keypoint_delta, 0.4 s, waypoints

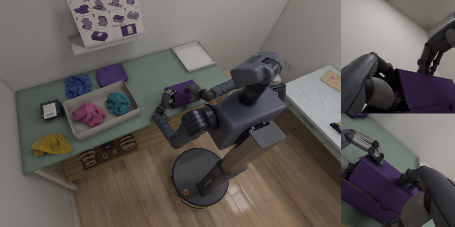R 201 1067 822, -12 97 21, -46 -24 86, 83, tips 15 -2 124, 21 97 125, 4 96 125, -13 97 121, -27 97 106. L 109 1080 846, 75 10 66, 13 95 -30, 11, tips 15 -35 123, 17 -62 126, 5 -61 124, -11 -61 121, -26 -60 109. Base. Camera 2001, 5 85 53, 100 -6 0

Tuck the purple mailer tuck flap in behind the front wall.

R499500501502502496498500503t500500500i500499500m500500500r500500500l500499500 L500502500501513496497488505t500509501i500495499m500495501r499494500l499491500 B500500500
